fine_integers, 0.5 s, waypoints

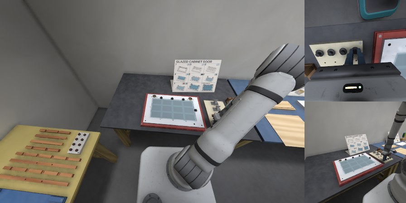R 361 -314 39, 0 0 -100, 6 100 0, 12. Base. Camera 0 152 738, 63 2 -78, 3 -100 0
36064,-31419,3896,-952,-31358,-24,1154,0,0,0

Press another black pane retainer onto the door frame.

37225,-27746,7539,-954,-31364,-33,0,-12,-1,0
